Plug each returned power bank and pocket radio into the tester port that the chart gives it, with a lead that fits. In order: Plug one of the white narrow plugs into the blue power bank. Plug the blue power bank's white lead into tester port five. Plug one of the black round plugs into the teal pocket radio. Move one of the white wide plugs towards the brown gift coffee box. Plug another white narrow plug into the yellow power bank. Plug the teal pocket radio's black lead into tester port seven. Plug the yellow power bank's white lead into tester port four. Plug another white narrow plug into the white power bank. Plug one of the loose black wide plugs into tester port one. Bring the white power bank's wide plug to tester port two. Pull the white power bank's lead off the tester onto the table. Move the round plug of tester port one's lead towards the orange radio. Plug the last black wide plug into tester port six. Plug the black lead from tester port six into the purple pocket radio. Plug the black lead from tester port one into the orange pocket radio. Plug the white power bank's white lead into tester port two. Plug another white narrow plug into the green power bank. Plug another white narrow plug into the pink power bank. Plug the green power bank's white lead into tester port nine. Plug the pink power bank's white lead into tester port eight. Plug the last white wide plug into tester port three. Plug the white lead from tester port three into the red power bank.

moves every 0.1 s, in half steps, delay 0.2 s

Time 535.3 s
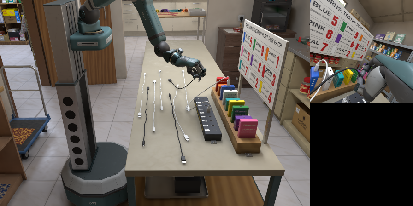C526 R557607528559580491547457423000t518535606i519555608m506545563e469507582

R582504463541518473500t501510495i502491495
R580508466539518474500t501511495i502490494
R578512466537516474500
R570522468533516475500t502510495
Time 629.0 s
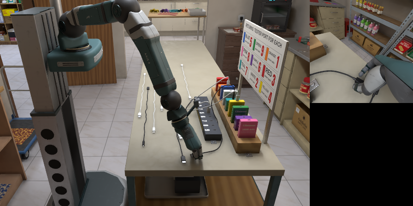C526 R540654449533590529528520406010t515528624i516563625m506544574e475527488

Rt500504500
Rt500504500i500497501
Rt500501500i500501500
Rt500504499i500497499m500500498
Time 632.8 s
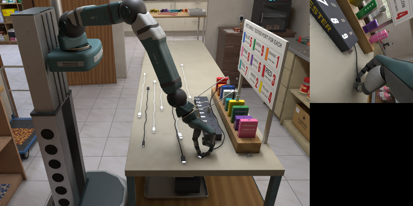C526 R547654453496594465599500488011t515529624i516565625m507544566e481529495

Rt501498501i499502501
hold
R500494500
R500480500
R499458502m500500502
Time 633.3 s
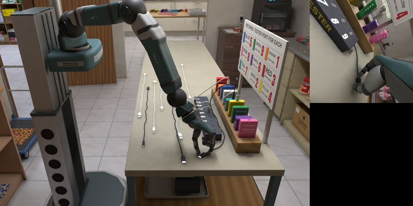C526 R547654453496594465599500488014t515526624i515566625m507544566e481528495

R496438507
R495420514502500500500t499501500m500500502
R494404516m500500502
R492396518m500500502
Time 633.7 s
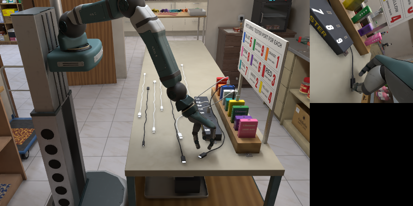C526 R546644454496594465599500489015t516526625i515567625m507544567e478517498

R492394518502500500500m500500502
R489396523m500500502
R485400532502498501500m500500502
R480414552502496501500m499500502
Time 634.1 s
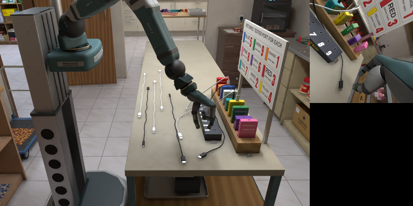C526 R545622458497594466599499489014t515527625i515567625m507544570e471499504

R473432573502492501500m499500502
R466456587502490501500m500500502
R462480596502488501500m500500502
R461494600502486501500m500500502
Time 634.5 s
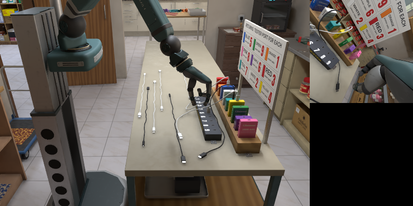C526 R540605471498594467600500493013t515527625i515567625m506543572e461484513

R462502602502486501500
R460508603502486501500
R460512603502484501500
R462514602502482501500
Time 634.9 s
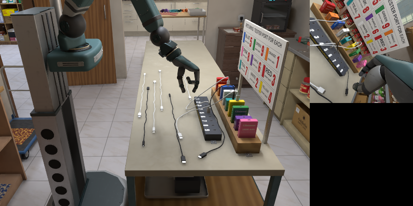C526 R531603492501595468600500504013t515527625i515567625m506543574e457478522

R464516604502480500500
R462518604502480500500
R462520604502478501500
R463520600502478501500
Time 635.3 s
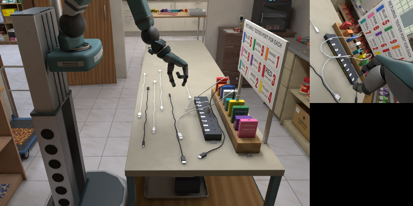C526 R523606513506595469598500517013t515527625i515567625m506543574e455476530

R464520596502478501500
R469516584502480501500
R476512568502484501500
R486508545502490500500
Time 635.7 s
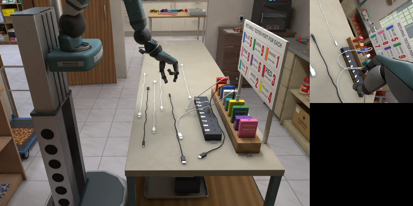C526 R515610533510595471594500533013t515527625i515567625m506543574e456476538

hold
R498502507
hold
R500500502
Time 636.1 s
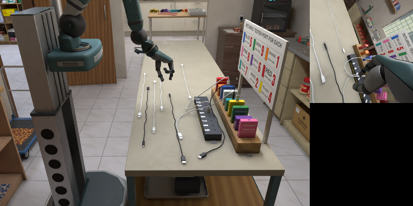C526 R513612541512595472592500538013t515527625i515567625m506543574e457476540

hold
hold
R502500501
hold
hold
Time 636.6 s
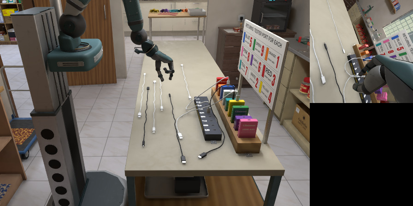C526 R513612541512596473592500538013t515527625i515567625m506543574e457476540

hold
B500500502
B499500507
B497500514
B496500521
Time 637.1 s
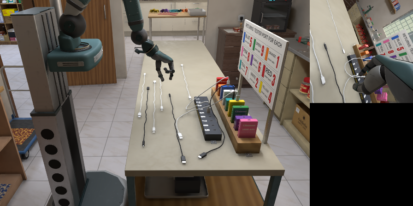C526 R513612542512596473592500539013t515527625i515567625m506543574e457476541

B495500528
B493500534
B492500541
R498498500 B491500547
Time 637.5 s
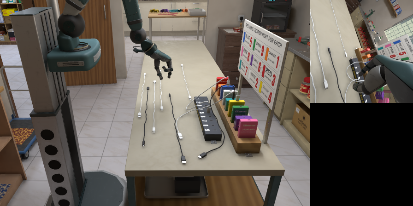C526 R511612550513596474589500545013t515527625i515567625m506543574e454476545

B490500553
R499500502 B489499557
B488499563
B487499567
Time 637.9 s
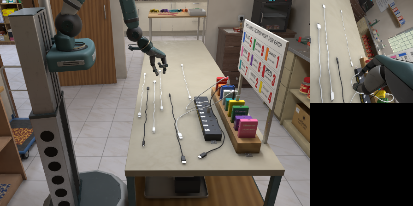C526 R504612566517596476582500558013t515527625i515567625m506543574e448476554

R500500500500500500500 B486499571
B486499575
B485499577
B485499580
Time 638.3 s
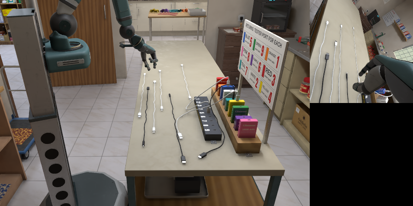C526 R490612587522596480568500573013t515527625i515567625m506543574e438476564

B484499582
B484499584
B483499585
B484499585
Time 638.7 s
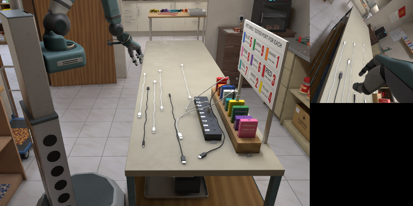C526 R469612608526596486548500588013t515527625i515567625m506543574e424476573

B484498586
B484498585
B484498582
B485499579
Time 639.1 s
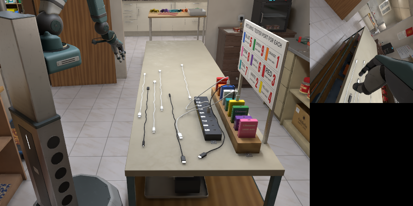C526 R442612624529596493524500597013t515527625i515567625m506543574e407476578

B485499577
B485499575
B486499571
B487499567
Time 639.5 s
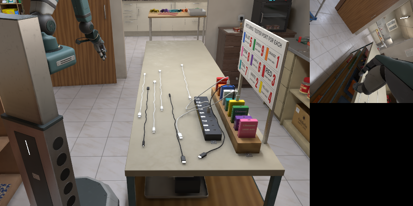C526 R414612631529596500501500600013t515527625i515567625m506543574e391476579

B488499563
B489499558
B490499552
B491499546
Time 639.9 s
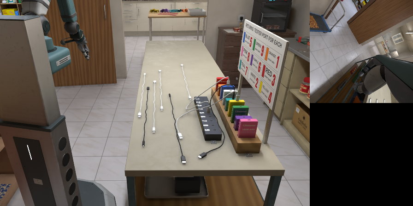C526 R390612632529596506481500598013t515527625i515567625m506543574e378476577

B493499540
B494499534
B495499527
R502500500 B496499521
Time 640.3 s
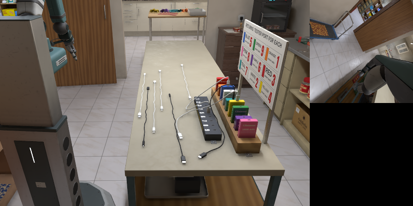C526 R373612631528596510468500595013t515527625i515567625m506543574e370476574

B497499514
R502500501 B498499507
B497499502
B490499500
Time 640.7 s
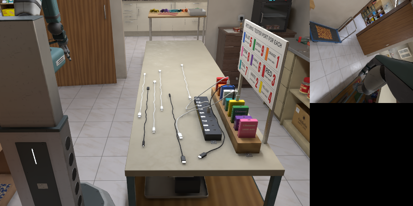C526 R367612629527596511463500593013t515527625i515567625m506543574e367476573

B479499499
B468500497
B459500495
B451500496
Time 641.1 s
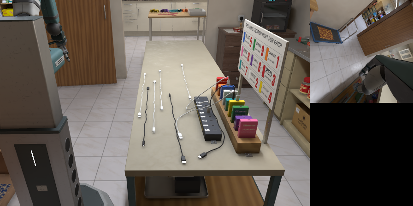C526 R366612623527596511462500592013t515527625i515567625m506543574e367476565

B444500496
B439500496
B435500497
B433501497
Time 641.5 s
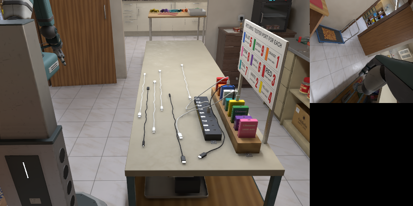C526 R366612601527596511462500592013t515527625i515567625m506543574e367476541

B432501497
B434501499
B437501500
B441501500
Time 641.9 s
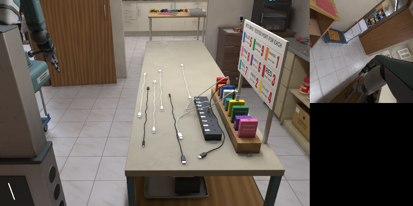C526 R367612572527596511462500593013t515527625i515567625m506543574e368476512

B448501501
B456500501
B466500502
B475500500
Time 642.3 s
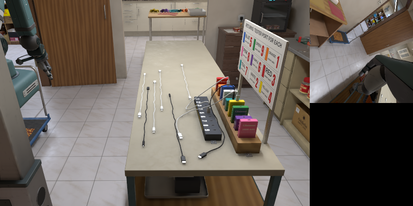C526 R368612547527596511462500593013t515527625i515567625m506543574e368476489

B486500500
B495500499
B501500496
B503500490
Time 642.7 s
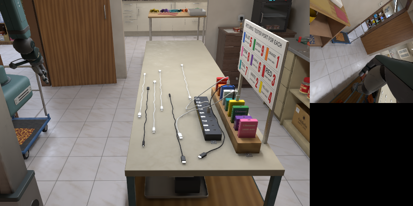C526 R368612538527596511462500593013t515527625i515567625m506543574e368476482

B504500483
B505500476
B506500469
B507500462
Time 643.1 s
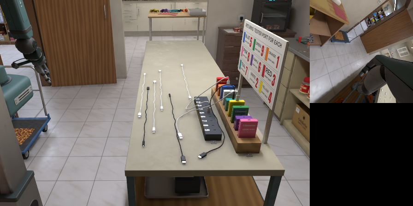C526 R372612540528596510466500594013t515527625i515567625m506543574e371476484

R502500500 B508500456
B509500450
B510500444
B511500439
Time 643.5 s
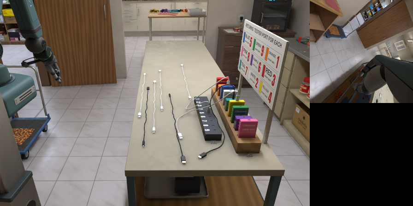C526 R387612541529596507478500597013t515527625i515567625m506543574e379476486

B512500435
R502500500 B513500431
B514499426
B514499423
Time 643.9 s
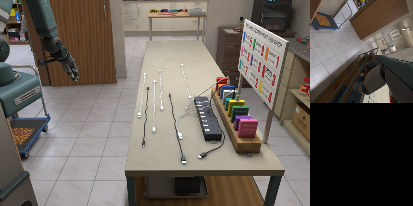C526 R409612541530596501496500600013t515527625i515567625m506543574e392476488

B515499421
R502500500500500500500 B515499419
R502500500 B515499417
B516499415
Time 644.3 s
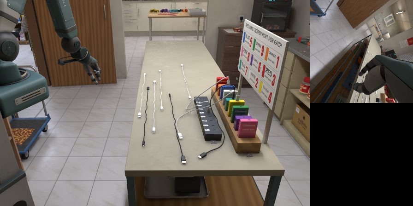C526 R437612534529595494519500598013t515527625i515567625m506543574e408476487

B516499415
B516499414
B516499414
B516499415
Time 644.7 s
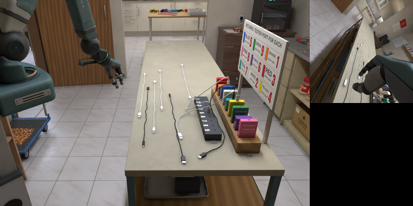C526 R464612520527595487544500590013t515527625i515567625m506543574e424476481

B515499417
B515499420
B515499422
B514499425
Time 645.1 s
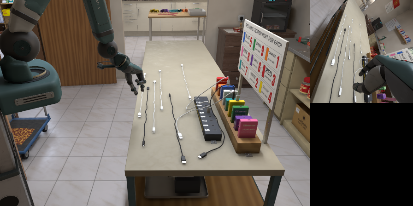C526 R487612500523596481565500576013t515527625i515567625m506543574e439476472

B513499429
B512499433
B512499438
B511499443
